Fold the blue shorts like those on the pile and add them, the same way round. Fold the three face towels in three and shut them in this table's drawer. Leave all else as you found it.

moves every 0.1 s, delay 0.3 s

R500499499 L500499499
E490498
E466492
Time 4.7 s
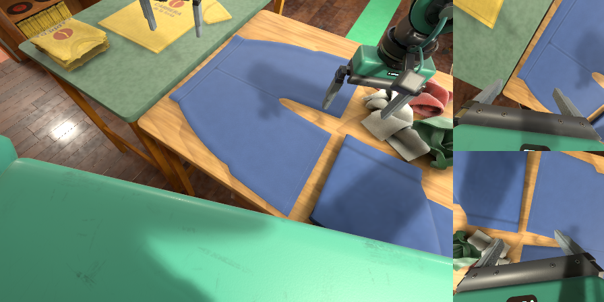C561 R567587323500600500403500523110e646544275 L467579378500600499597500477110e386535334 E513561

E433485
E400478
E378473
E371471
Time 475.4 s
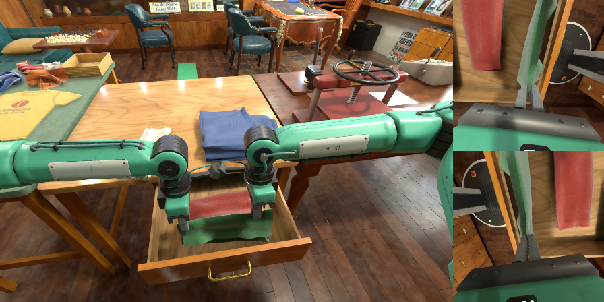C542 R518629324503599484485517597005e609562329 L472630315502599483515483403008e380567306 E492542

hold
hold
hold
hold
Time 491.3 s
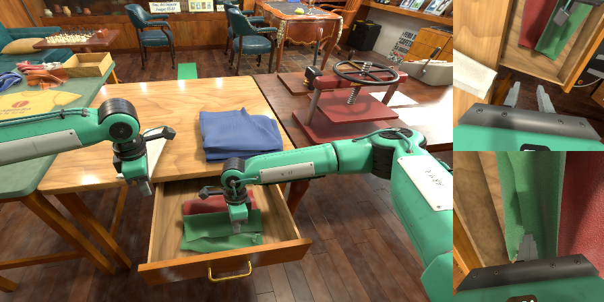C542 R506659330504597474482526595000e593579334 L445615337500600500532500405037e364556292 E492542

hold
R500500500
R500501502
R500502503
R500503504
R500503502
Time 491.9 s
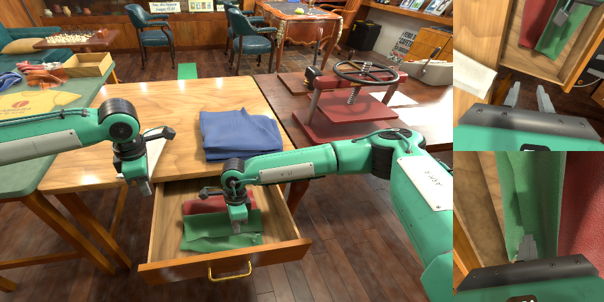C542 R506660330504597474483526595000e592580334 L445615337500600500532500405037e364556292 E492542

R500503500
R500499499
hold
hold
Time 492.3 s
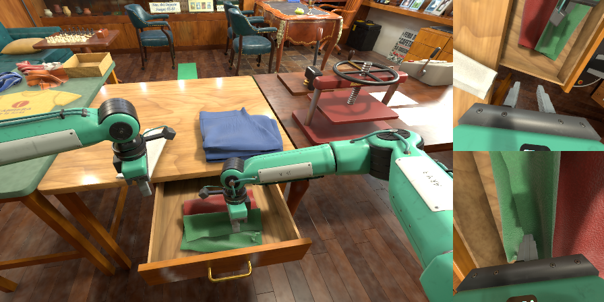C542 R506661332504596474483526595000e592580334 L445615337500600500532500405037e364556292 E492542

hold
hold
hold
hold
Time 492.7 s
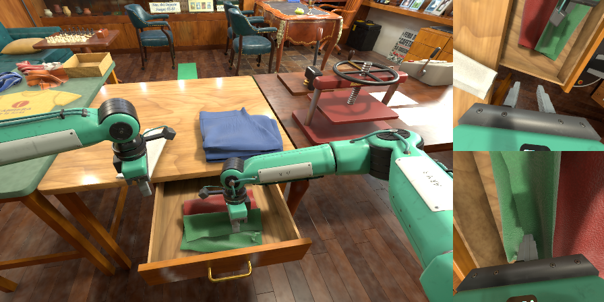C542 R506661332504597474483526595000e592580334 L445615337500600500532500405037e364556292 E492542

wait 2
R500500498
R500500495500501500500
R500500493500502500500
R500499493500502500500
R500499493500502500500
R500499493
R499499493500502500500
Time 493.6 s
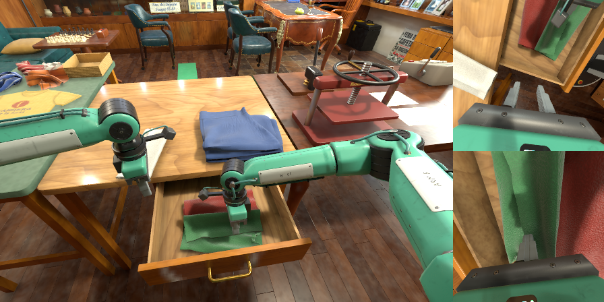C542 R506661330504597474485526595000e592580334 L445615337500600500532500405037e364556292 E492542

R499499493500502500500
R499499493500502500500
R500499493
R500499493500502500500
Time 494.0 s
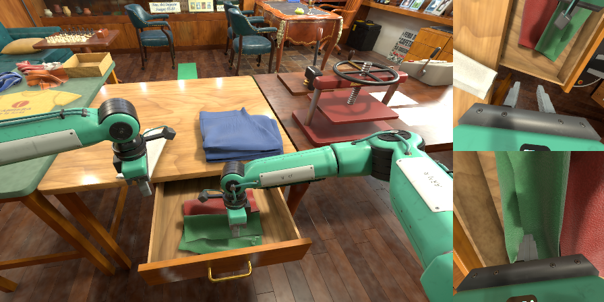C542 R505660327503597474487526596000e593581334 L445615337500600500532500405037e364556292 E492542

R499499493
R499499493500502500500
R499499493
R499499493500502500500
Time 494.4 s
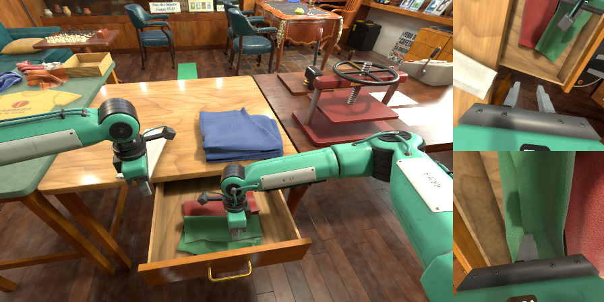C542 R505660324503597474490526596000e593581334 L445615337500600500532500405037e364556292 E492542

R499499493
R499499495500501501500
hold
hold
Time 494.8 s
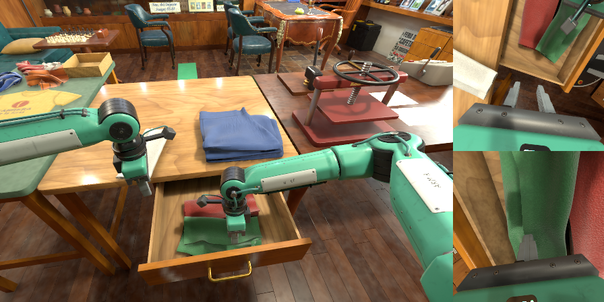C542 R504660321502596474492526596000e593581334 L445615337500600500532500405037e364556292 E492542

R501495500501499499500
R501491501
R501486502502499499500
R501482504502498499507
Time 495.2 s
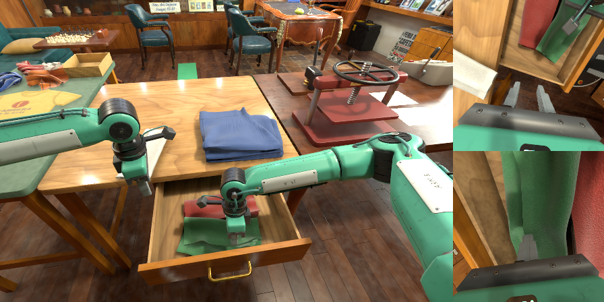C542 R504659321502597475492526596000e593581333 L445615337500600500532500405037e364556292 E492542

R501481506503498499500
R502482507503498500505
R503482508502498501500
R504482509502498501500
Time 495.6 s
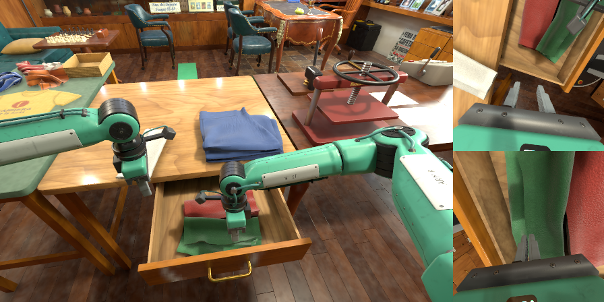C542 R505652323504598478490522597008e593577334 L445615337500600500532500405037e364556292 E492542

R503483509502498501500
R503483508502499500500
R503486507502499500500
R502490504501499500505
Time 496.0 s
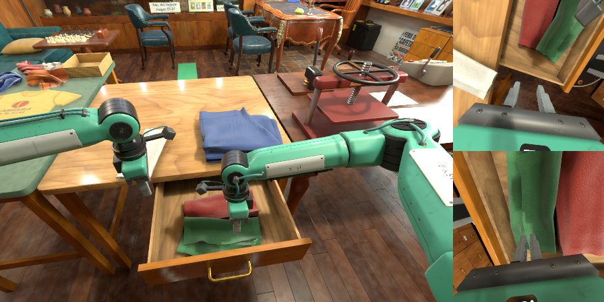C542 R506645327503598481487519597008e596572334 L445615337500600500532500405037e364556292 E492542

R501495502
hold
R500499499500500500497
hold
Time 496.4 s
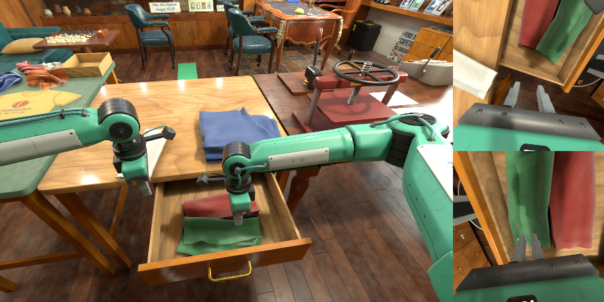C542 R507641329503598482486518597013e597570334 L445615337500600500532500405037e364556292 E492542

hold
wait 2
R502501498
R503503495501500500503
R505506492501500501503
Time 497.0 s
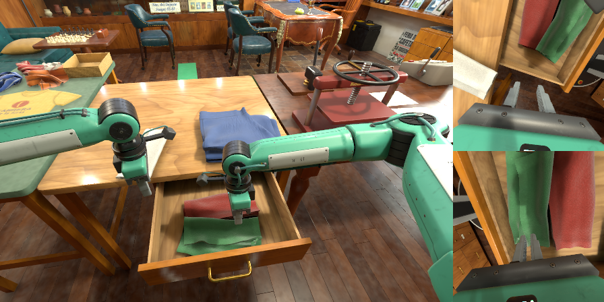C542 R507641329503598482486518597010e597570334 L445615337500600500532500405037e364556292 E492542

R506507490501500501497
R507508490
R506508490
R506509490501500500497
